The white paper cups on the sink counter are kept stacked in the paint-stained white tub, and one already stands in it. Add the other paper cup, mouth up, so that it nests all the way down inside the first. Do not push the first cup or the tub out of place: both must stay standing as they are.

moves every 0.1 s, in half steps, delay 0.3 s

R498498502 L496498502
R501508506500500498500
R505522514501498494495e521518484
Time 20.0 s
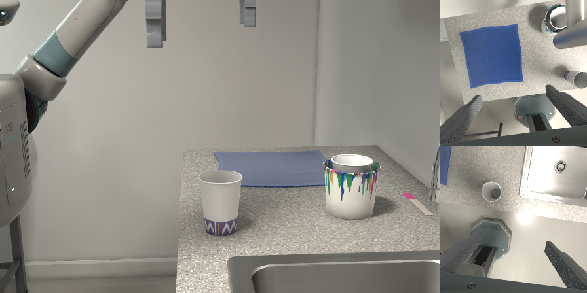C515 R470524492500600500505500400128e411486438 L513522603500600500505500400128e438491621

R514548525503496486500e528532470
R523574536504494476495e536548455
R532594545505492467500e534554451 L498500500
R537606553505490459495e540560448
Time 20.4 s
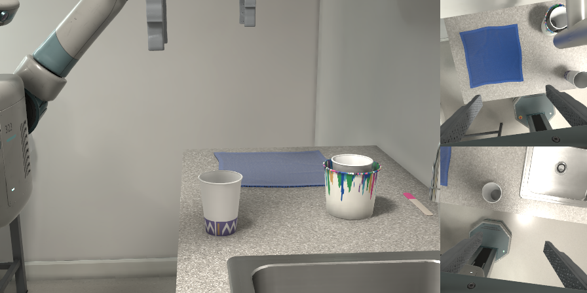C515 R471527493503600501506500400123e413487436 L513522603500600500505500400128e438491621

R537608557506488457500
R537608557508488455496
R537606557508488455500
R537606557508488453500e518530480
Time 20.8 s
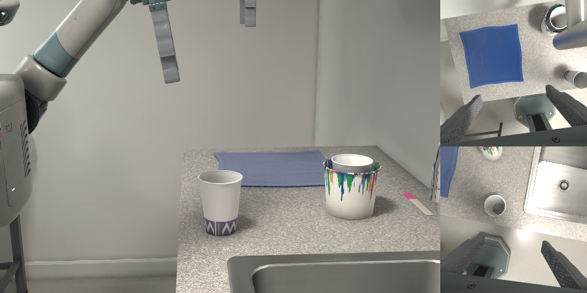C515 R477541499519598503510501400113e417494430 L513522603500600500505500400128e438491621

R539606557508488453500e525526492
R539608559508488453500e534522503
R537608559508488457500e549524514
R533606557507488459500
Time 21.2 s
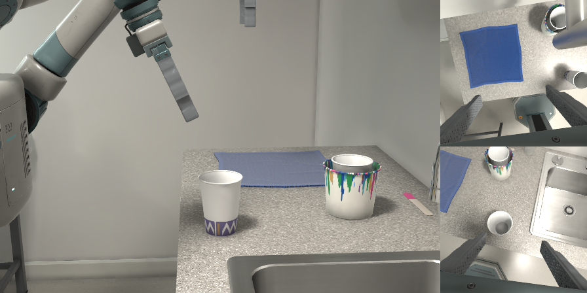C515 R484561509546589509517501401109e421501425 L513522603500600500505500400128e438491621

R526592552505488467500
R520572543504490476500
R510546529505494484500
hold
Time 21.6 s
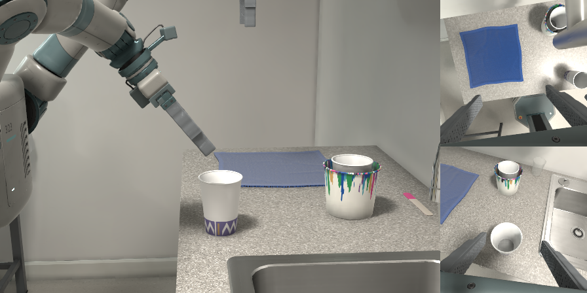C515 R490578518564576515523500403109e430505428 L513522603500600500505500400128e438491621

hold
R498500502
hold
hold
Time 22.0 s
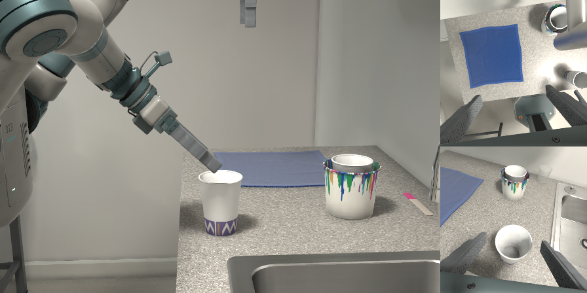C515 R492584522568571518526500403109e435508430 L513522603500600500505500400128e438491621

hold
hold
R498496500
hold
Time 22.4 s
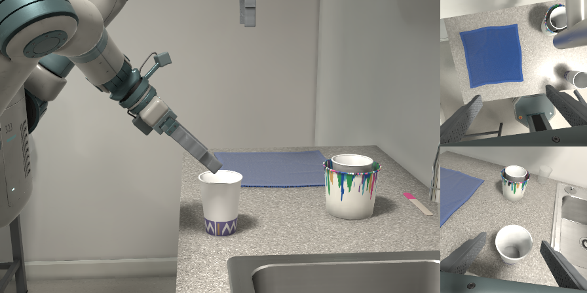C515 R492584522569570518526500403109e436508430 L513522603500600500505500400128e438491621

hold
hold
R498500502
R506512501
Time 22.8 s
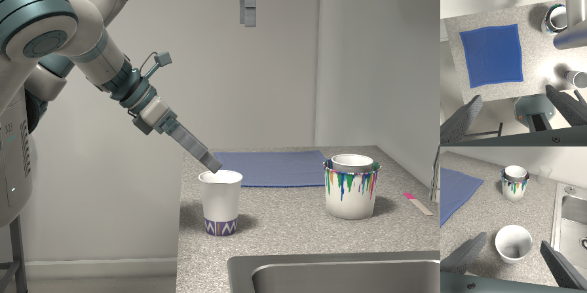C515 R492584522568570518526500403109e436508430 L513522603500600500505500400128e438491621

R514526503498500500493e523512510
R524544504e535524513
R531556505498500500491e544530516
R529554506
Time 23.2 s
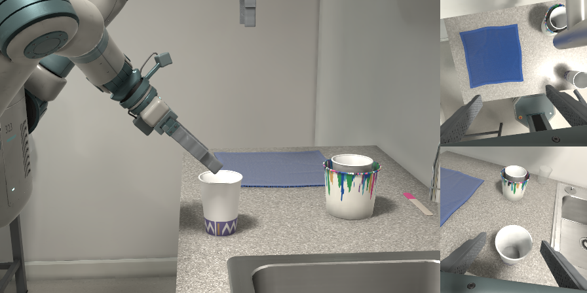C515 R492585522568571518526500403109e436508430 L513522603500600500505500400128e438491621

R523544506
R514526505
hold
hold
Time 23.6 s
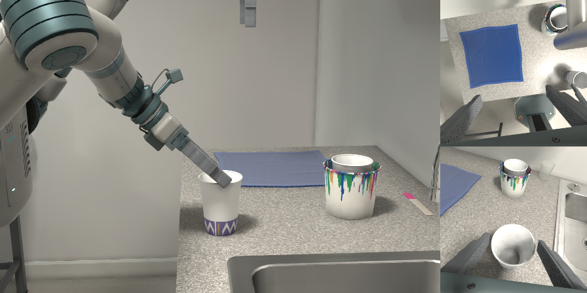C515 R498594522568571518526499403096e443513433 L514522603500600500505500400128e438491621

hold
hold
R498498500500500500497
hold
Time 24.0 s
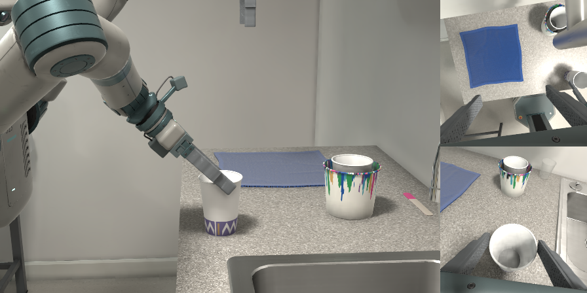C515 R499596523568571518526499403096e444514433 L513522603500600500505500400128e438491621

R496498500500500500497
hold
R496498502500500500497
R498498502
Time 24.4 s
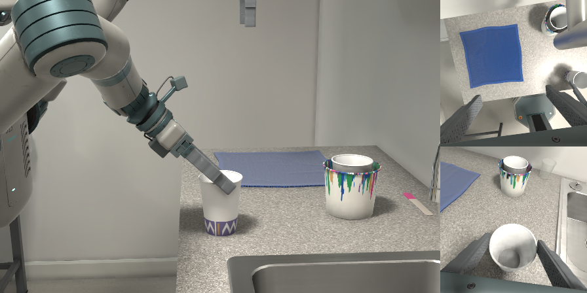C515 R499596523568571518526499403090e444514433 L513522603500600500505500400128e438491621

R498498502500500500497
hold
R498498500500500500497
hold
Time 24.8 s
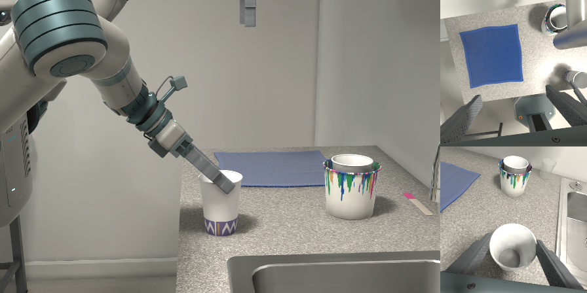C515 R499596523568571518526500403084e444514433 L513522603500600500505500400128e438491621

hold
hold
R498482502
R498464502500500500497
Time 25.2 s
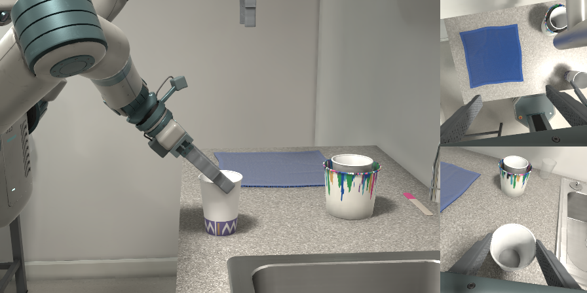C515 R499596523568571518526500403082e444514433 L513522603500600500505500400128e438491621

R498434502500500500496e465464495
R498408502500500500509e453454494
R504384504500500498497e445448495
R513374507500500500496e448450498
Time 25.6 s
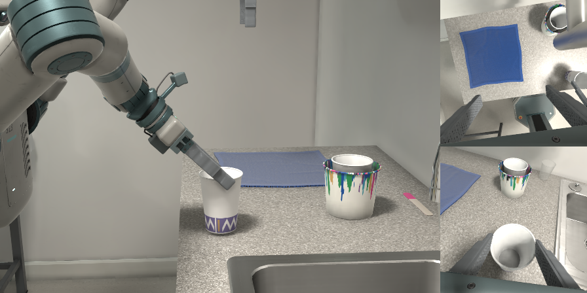C515 R499592523568571518526500403080e442512433 L513522603500600500505500400128e438491621

R533376513500498500509e463458509
R556384521500498500497
R581404531500498498509
R600428538
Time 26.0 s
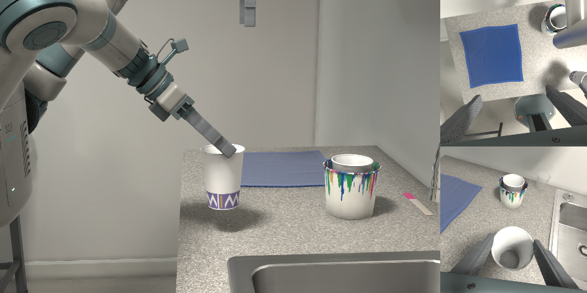C515 R501573523568571518526500403078e433504432 L513522603500600500505500400128e438491621

R614456543500498498509e551502560
R622474546e562510565
R626488546502498498509e566518569
R626494546502498498509e570526570
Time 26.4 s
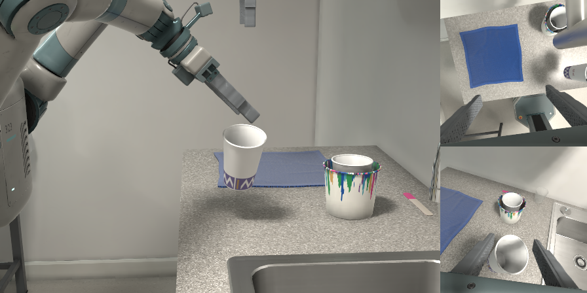C515 R513561528568571518527499404077e434501436 L513522603500600500505500400128e438491621

R626498546502498498509e572530574
R628500545500498498509e573536578
R628500545500498496509e573540582
R628502545500500496509e571546586
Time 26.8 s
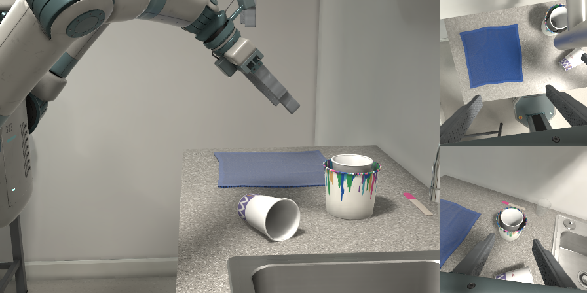C515 R536559536567572520528500404075e447504450 L513522603500600500505500400128e438491621

R618502542502500496509e565546585
R581500529502500498509
R542498517502500498509
R512498505500500498509
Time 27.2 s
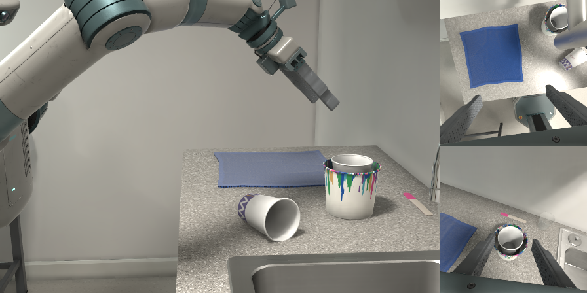C515 R557559543567571520529500404073e458510463 L513522603500600500505500400128e438490621

R500496498500500498509
R498498498500500500509
R498500498500500500509
R498500500500500500509
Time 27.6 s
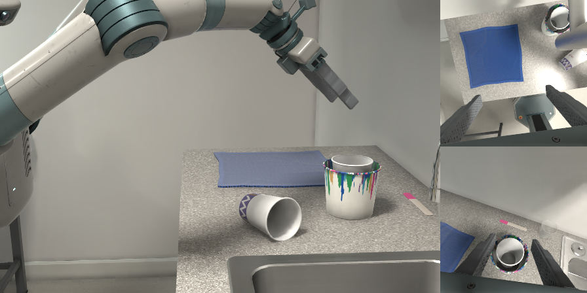C515 R562559546568571520529500404071e460512467 L513522603500600500505500400128e437490621

R498500500500500500509
R496498500500500500509
R496498500500500500509
R496498500500500500509
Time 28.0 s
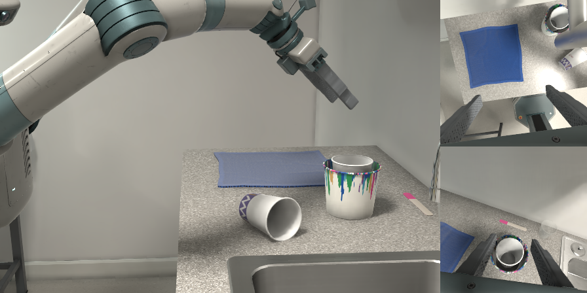C515 R562559545568571520529500404069e460512467 L513522603500600500505500400128e438491621

R498498500500500500509
R498498500500500500509
R498498500500500500509
R498498500500500500509
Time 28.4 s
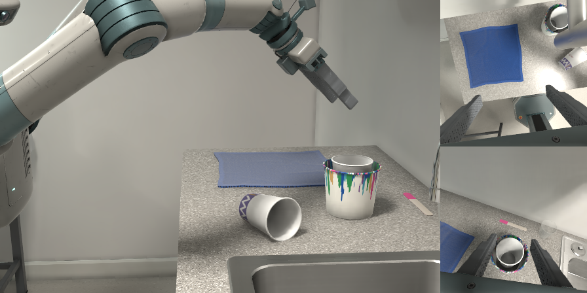C515 R562559545568571520529500404067e460512467 L513522603500600500505500400128e438491621

R496498500500500500509
R496498500500500500509
R496498500500500500509
R498498498500500498509
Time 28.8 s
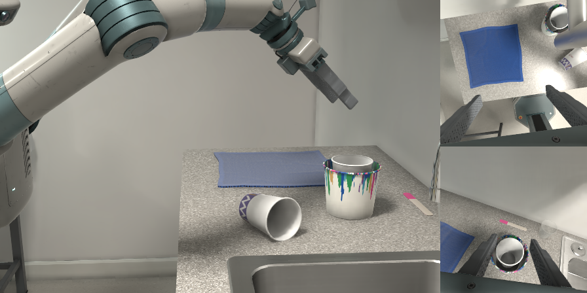C515 R562559545568571520529500404065e460512467 L513522603500600500505500400128e438491621

R498498498500500500509
R498498498500500500509
R498496500500500500509
R498498500500500500509
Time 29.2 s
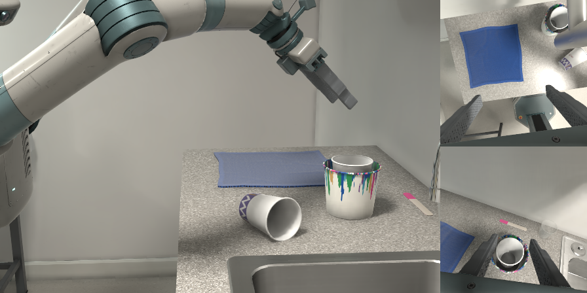C515 R562559545568571520529500404063e460512467 L513522603500600500505500400128e438491621

R498498500500500500509
R496498500500500500509
R496498500500500500509
R496498500500500500509
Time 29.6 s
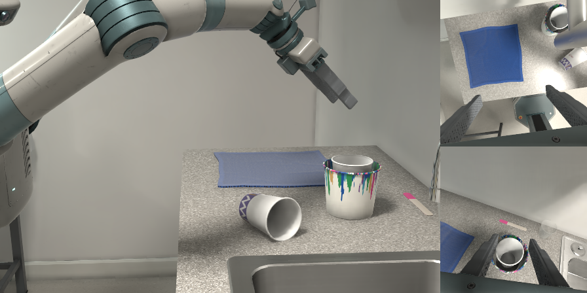C515 R562559545568571520529500404061e460512467 L513522603500600500505500400128e438491621

R498498500500500498509
R498498500500500498509
R498498500500500500509
R498496500500500500509
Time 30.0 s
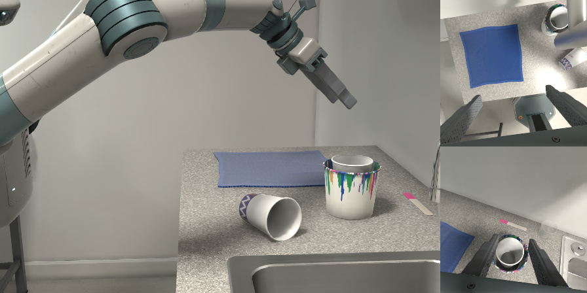C515 R562559545568571520529500404059e460512467 L513522603500600500505500400128e438491621

R498496500500500500509
R496498500500500500509
R496498500500500500509
R496498500500500500509
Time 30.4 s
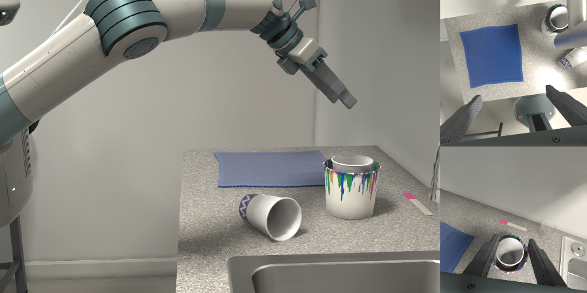C515 R562559545568571520529500404057e460512467 L513522603500600500505500400128e438491621

R498498500500500500509
R498498500500500500509
R498498500500500500509
R498498500500500500509
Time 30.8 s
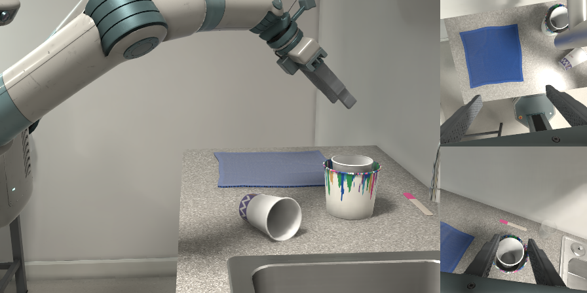C515 R562559545568571520529500404055e460512467 L513522603500600500505500400128e438491621

R496498500500500500509
R496498500500500500509
R496498500500500500509
R498498498500500500509
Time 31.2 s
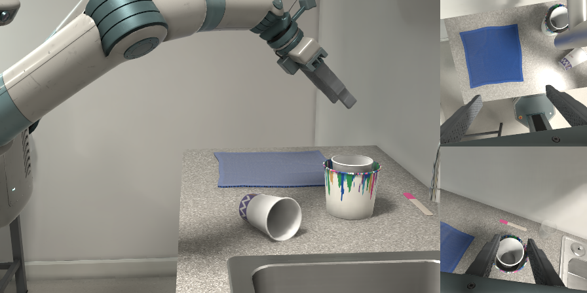C515 R562559545568571520529500404053e460512467 L513522603500600500505500400128e438491621

R498498498500500500509
R498498498500500500509
R498498500500500498509
R498498500500500498509
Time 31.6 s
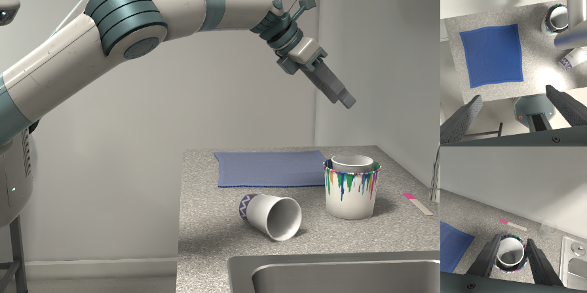C515 R562559545567571520529500404051e460512467 L513522603500600500505500400128e438491621

R496498500500500500509
R496498500500500500509
R498498500500500500509
R498498500500500500509
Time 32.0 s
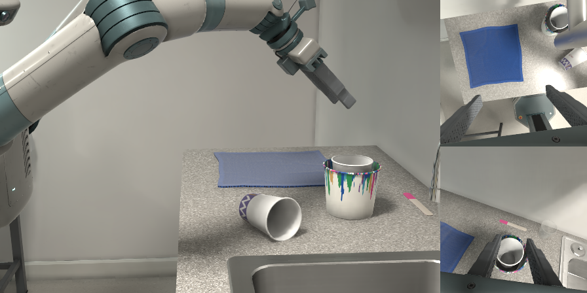C515 R562559545568571520529500404049e460512467 L513522603500600500505500400128e438491621

R498498500500500500509
R496498500500500500509
R496498500500500500509
R496498500500500500509
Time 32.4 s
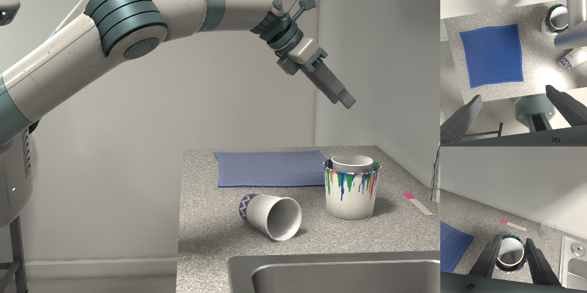C515 R562559545568571520529500404047e460512467 L513522603500600500505500400128e438491621

R498496498500500500509
R498498500500500500509
R498498500500500500509
R498498500500500500509
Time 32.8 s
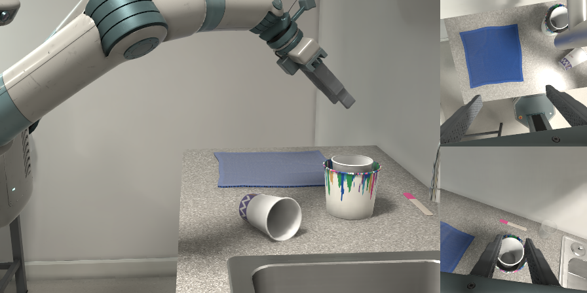C515 R562559545568571520529500404045e460512467 L513522603500600500505500400128e438491621

R498498500500500500509
R498498500500500500509
R496498500500500500509
R496498500500500498509
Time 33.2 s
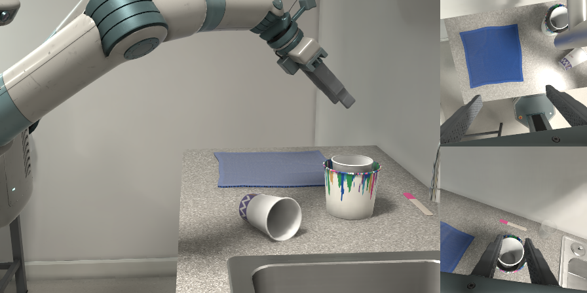C515 R562559545568571520529500404043e460513467 L513522603500600500505500400128e438491621

R496498500500500498509
R498498498500500500509
R498498498500500500509
R498498500500500500509
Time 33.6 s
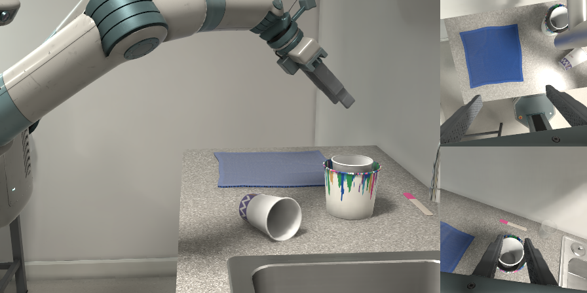C515 R562559545568571520529500404041e460512467 L513522603500600500505500400128e438491621

R498498500500500500509
R498498500500500500509
R496496500500500500509
R496498500500500500509
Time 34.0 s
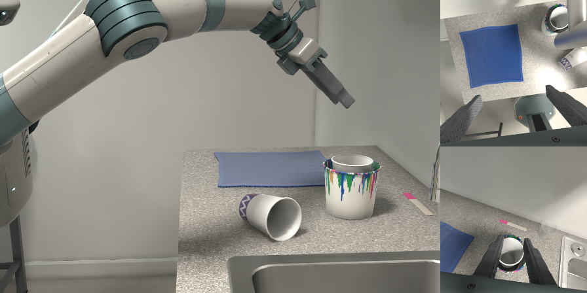C515 R562559545568571520529500404039e460513467 L513522603500600500505500400128e438491621

R496498500500500500509
R498498500500500500509
R498498500500500500509
R498498500500500500509
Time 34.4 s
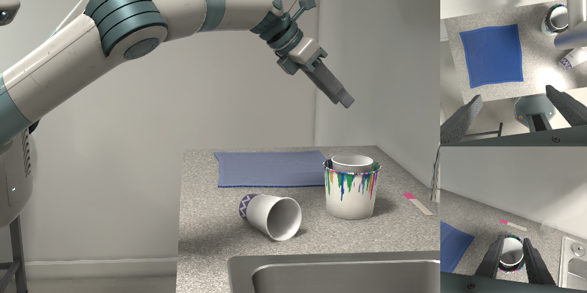C515 R562559545568571520529500404037e460513467 L513522603500600500505500400128e438491621

R496498500500500500540
R489506493502506506540
R478516482505514514540
R467526471510522523540
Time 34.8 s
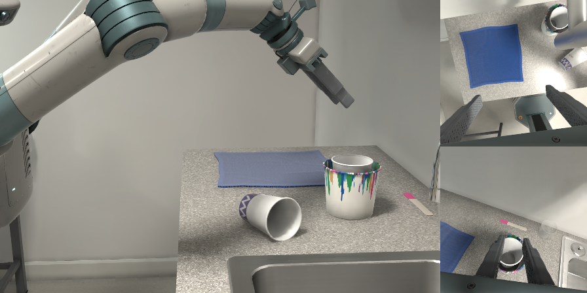C515 R562559545567571520529500404035e460513467 L513522603500600500505500400128e438491621

R461532463510528529540
R457536461513530533538
R457536461513532535500
R457536463513534535500
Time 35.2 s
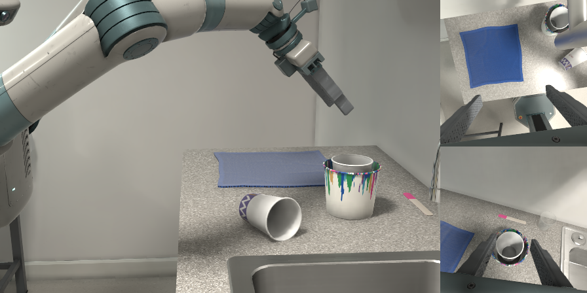C515 R558563542562577517519506402077e460513466 L513522603500600500505500400128e438491621

R459534465513534535500
R459532467513534537500
R459530467513532537500e510514503
R459530469513532537500
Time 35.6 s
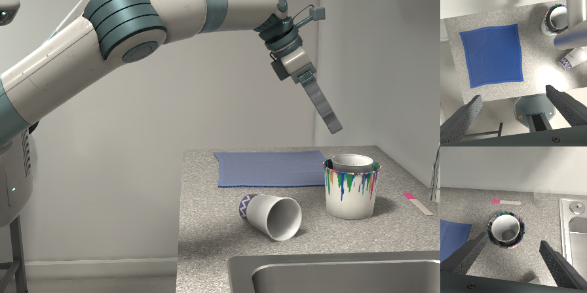C515 R552569536549586513499515401106e460514465 L513522603500600500505500400128e438491621

R459528469513532535500
R459528471513532535500
R459528471513534535500
R459528471513534535500
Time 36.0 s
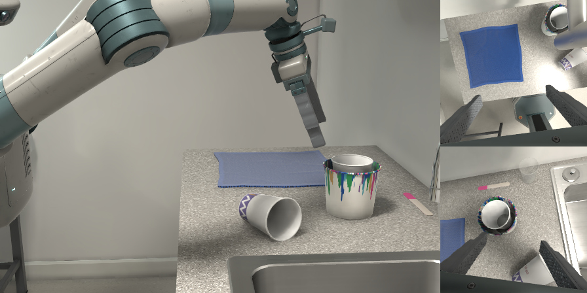C515 R547574531535593512480520404106e461515464 L513522603500600500505500400128e438491621

R459528471513534535500
R460528473513532535500
R460530473513532537500
R460530473513532537500
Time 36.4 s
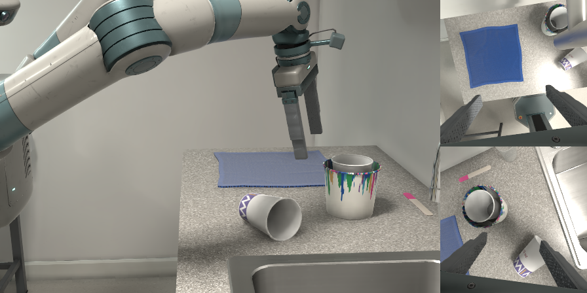C515 R541578526519597514459521411106e462518462 L513522603500600500505500400128e438491621

R460530473513532537500
R462532475513532535500
R462534475513534535500e508534477
R462538475513534535500e508536475
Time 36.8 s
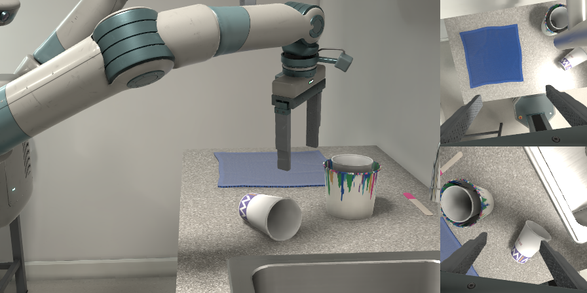C515 R535583522502598519440517422106e464522459 L513522603500600500505500400128e437490621

R462540477513534535500e508540471
R466542479513528531500e508542471
R470542480510522525500
R477534486507514517500
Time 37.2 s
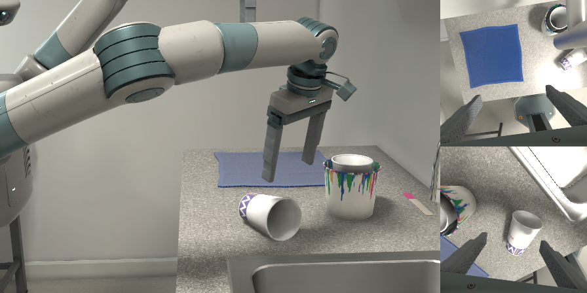C515 R529589518487595528424508436106e465527455 L513522603500600500505500400128e437490621

R485520493
hold
hold
hold
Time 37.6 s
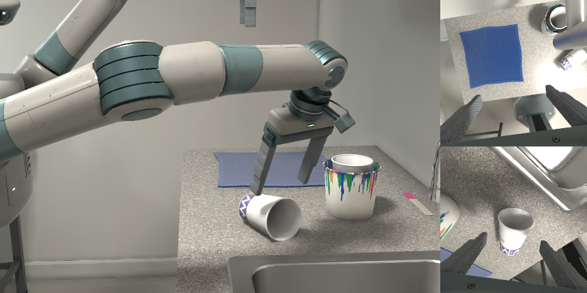C515 R525596515478591535416501446106e465533449 L513522603500600500505500400128e437490621

R498498500
R498502500
R500514500500502500500
R500532502
